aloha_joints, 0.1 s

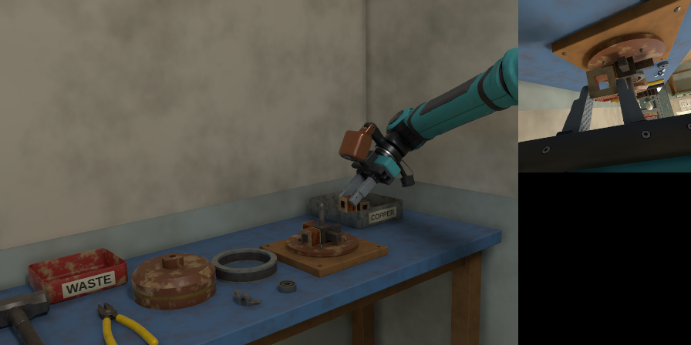R joints -11 12 98 50 83 -109, 693 301 105, -25 72 -64, -95 -32 1, 32. Base. Camera -499 626 405, 98 -10 -19, -11 -99 -4
[-0.200, 0.207, 1.704, 0.870, 1.446, -1.906, 0.29, 0.000, 0.000, 0.000]

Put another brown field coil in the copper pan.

[-0.183, 0.174, 1.749, 0.939, 1.180, -1.718, 0.00, 0.000, 0.000, 0.000]
